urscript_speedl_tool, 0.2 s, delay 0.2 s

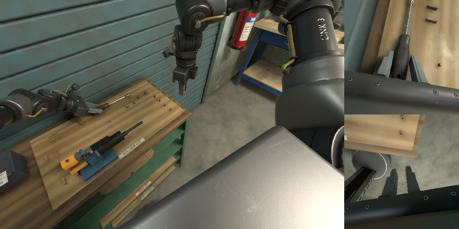R 46 399 443, 0 100 0, 43 0 90, 19. L -387 558 475, 50 75 44, 66 0 -75, 35. Base. Head -30 52. Camera 590, 0 79 62, 100 0 0

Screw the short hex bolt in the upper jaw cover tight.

speedl(in_tool([0.000, 0.000, 0.000, 0.00, 0.00, 0.00]), a=5) # right
rq_move(211) # right
speedl(in_tool([0.001, 0.000, -0.078, 0.00, 0.00, 0.00]), a=5) # left
rq_move(144) # left
set_base([0.000, 0.000, 0.00])
set_head([0.00, 0.00])
